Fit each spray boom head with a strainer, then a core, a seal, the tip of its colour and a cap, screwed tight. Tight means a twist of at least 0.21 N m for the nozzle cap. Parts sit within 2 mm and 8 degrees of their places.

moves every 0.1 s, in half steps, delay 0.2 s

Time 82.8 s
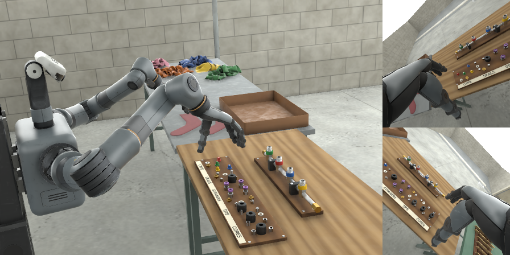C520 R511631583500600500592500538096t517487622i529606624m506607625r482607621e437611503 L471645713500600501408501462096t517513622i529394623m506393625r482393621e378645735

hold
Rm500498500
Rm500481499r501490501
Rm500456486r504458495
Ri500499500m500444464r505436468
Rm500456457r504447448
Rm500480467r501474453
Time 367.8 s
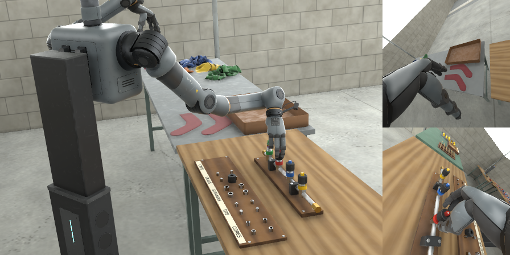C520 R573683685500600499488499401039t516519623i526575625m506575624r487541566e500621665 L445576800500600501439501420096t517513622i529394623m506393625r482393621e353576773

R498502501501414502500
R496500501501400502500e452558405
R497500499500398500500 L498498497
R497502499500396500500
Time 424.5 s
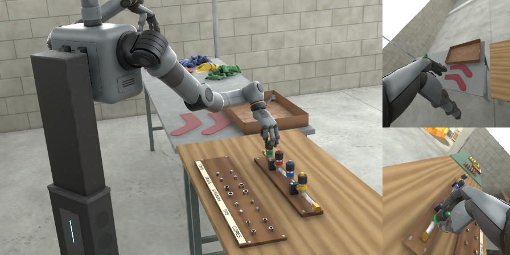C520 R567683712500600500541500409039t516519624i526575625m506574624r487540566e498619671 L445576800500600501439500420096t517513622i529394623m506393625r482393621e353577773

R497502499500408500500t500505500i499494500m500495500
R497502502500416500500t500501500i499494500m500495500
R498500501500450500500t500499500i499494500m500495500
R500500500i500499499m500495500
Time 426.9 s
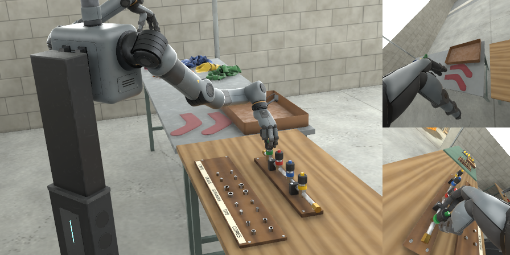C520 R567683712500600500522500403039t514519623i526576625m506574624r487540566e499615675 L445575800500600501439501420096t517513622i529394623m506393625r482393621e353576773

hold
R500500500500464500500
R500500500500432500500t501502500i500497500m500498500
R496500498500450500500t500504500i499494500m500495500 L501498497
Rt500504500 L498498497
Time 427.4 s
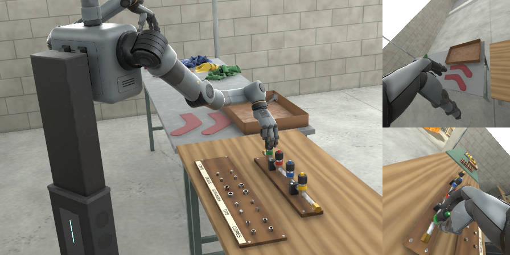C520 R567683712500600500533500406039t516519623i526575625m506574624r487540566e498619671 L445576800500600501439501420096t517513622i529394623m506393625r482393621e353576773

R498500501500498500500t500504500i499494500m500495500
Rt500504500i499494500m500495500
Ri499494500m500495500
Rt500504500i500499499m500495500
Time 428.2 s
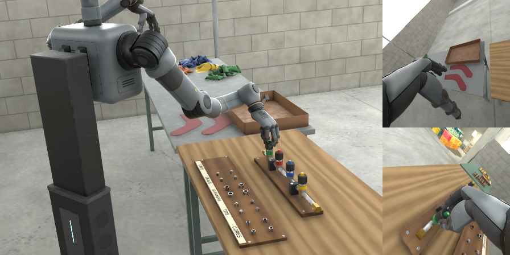C520 R567683712500600500553500415025t517525624i525567625m506566625r487540566e496624664 L445575800500600501439501420096t517513622i529394623m506393625r482393621e353577773

Rt503525492i499485495m500488495r500500497
R500500500500502500500r500500497
R500500500500516500500
R500500500500534500500r500500497
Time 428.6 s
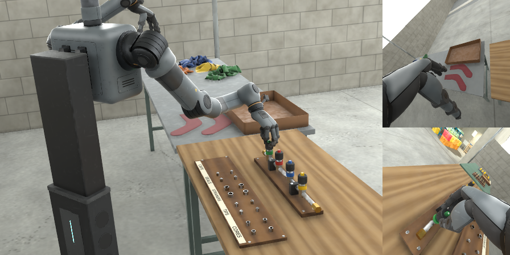C520 R567683712500600500553500415022t516527623i525565625m506565624r487540563e496624665 L445576800500600501439501420096t517513622i529394623m506393625r482393621e353577773

R500500500500542500500t505528490i499483495m500487495r500500497
R499500498500542500500t507531488i499482494m500484494
R497498499500528500500t510535486i498481493m500482492r500501498
Rt512535486r500501498
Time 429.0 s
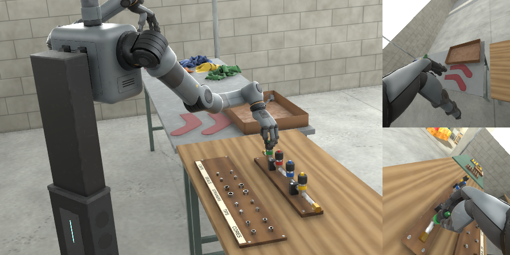C520 R567683712500600500534500406022t512527623i525564625m506566624r487540560e498619671 L445575800500600501439501420096t517513622i529394623m506393625r482393621e353576773

Rt513535486
Rr500501499
R497500499
hold
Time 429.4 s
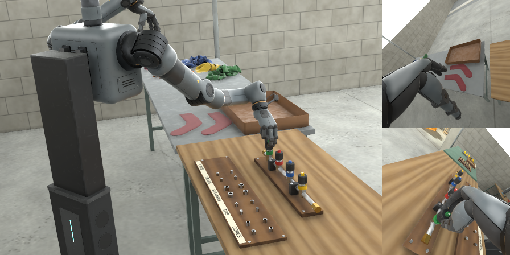C520 R567683712500600500523500403021t511527623i525564625m506566624r487541557e499615675 L445576800500600501439501420096t517513622i529394623m506393625r482393621e353577773

Rt510527491i499486496m500486495
Rt503509498i500495499m500495499
Rt500499500i500501500m500501500
Rt500499500m500501500
Rt500498500i500501500m500502500
Rt500498500i500502500m500502500
Rt501495500i501506500m500506500r500499502
Rt503493500i501510499m500508500r500499505
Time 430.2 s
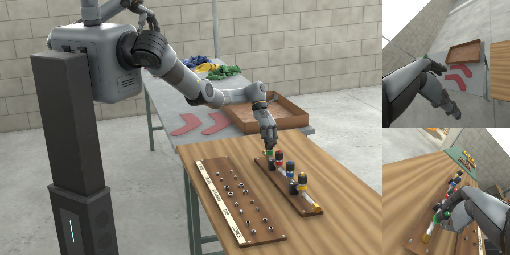C520 R567683712500600500523500403026t511524623i525566625m506568625r487542557e499615675 L445576800500600501439501420096t517513622i529394623m506393625r482393621e353577773

Rt504495500i501507499m500505499r500499505
Rt504498501m500502500r500499506
Rt503500500r500499505
Rt502501500i500499500
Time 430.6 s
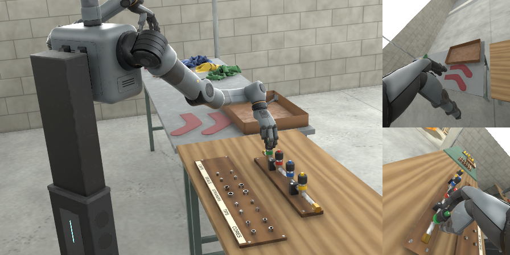C520 R567683712500600500523500403040t514518623i526575625m506575625r487541561e499615675 L445576800500600501439501420096t517513622i529394623m506393625r482393621e353577773

R500496500500498500500r500500502
R500480500500490500500
R500462500500480500500
R496446498500470500500i500501500e494536451
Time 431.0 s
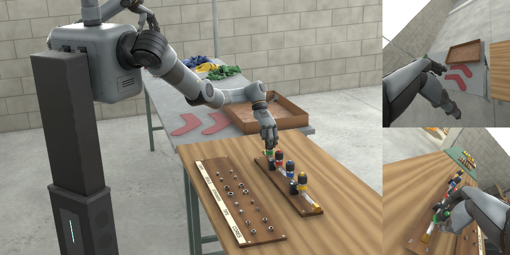C520 R567683712500600500523500403039t517519623i526575624m506575625r487540566e499616675 L445576800500600501439501420096t517513622i529394623m506393625r482393621e353577773

R485438495500462500500t500497500i500503500m500503499
R463438491500456500500
R439440487500452500500m500503500
R421446485498452501500t500496500i500504500m500504500
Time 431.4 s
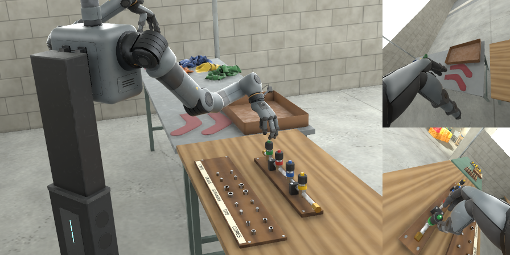C520 R566672711500600500544500410040t517518623i526575624m506575625r487540566e497623665 L445576800500600501439501420096t517513622i529394623m506393625r482393621e353577773

R415452484498452501500i500503500e444540441
R421458485500456500500t500495500i500505500m500505500e439534454
R431462486500462500500t500498500i500502500m500502500e449524462
R445470488498470501500t500496500i500504500m500504500e465516468
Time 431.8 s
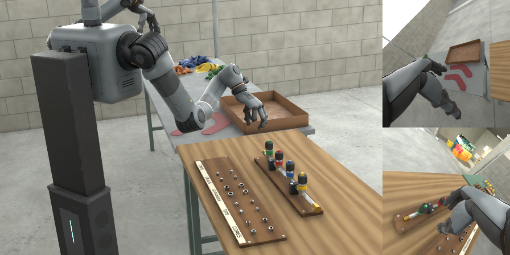C520 R550659708500600500573500432048t517514623i527579624m506580624r487540566e488633649 L445575800500600501439501420096t517513622i529394623m506393625r482393621e353577773

R458480491499478503500t500498500i500502500m500502500e477510477
R473488496499486503500t500497500i500503500m500502500e487504484
R484492498498492501500e493502493
hold
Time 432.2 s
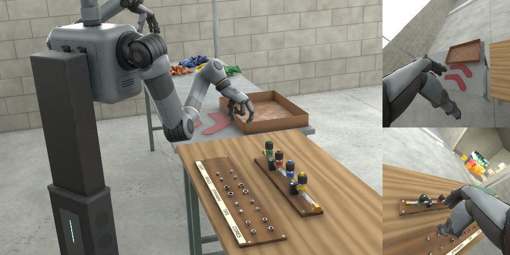C520 R537652705500600500587500451056t516511623i527583624m506583624r487540566e479637642 L445576800500600501439501420096t517513622i529394623m506393625r482393621e353577773

R500500500500498500500
R500500500
hold
hold
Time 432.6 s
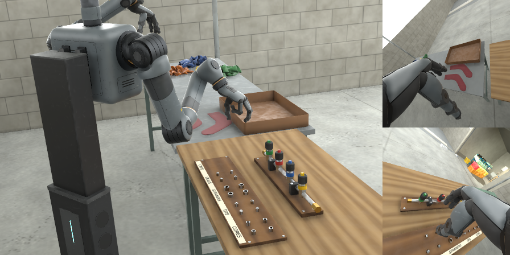C520 R535651705500600500589500455058t516509623i527585624m506584624r487540566e478638641 L445576800500600501439501420096t517513622i529394623m506393625r482393621e353577773

hold
hold
hold
hold
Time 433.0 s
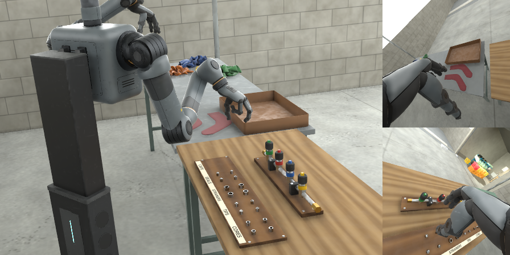C520 R535651705500600500589500455058t516509623i527585624m506584624r487540566e478638640 L445575800500600501439501420096t517513622i529394623m506393625r482393621e353577773

hold
hold
hold
hold
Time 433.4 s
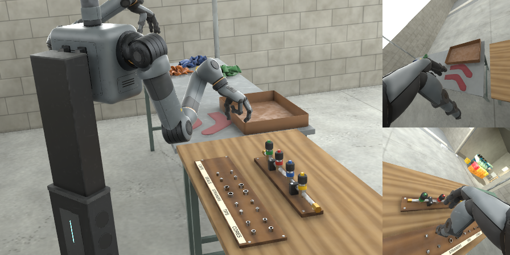C520 R535651705500600500589500455058t516509623i527585624m506584624r487540566e478638640 L445576800500600501439501420096t517513622i529394623m506393625r482393621e353577773

done
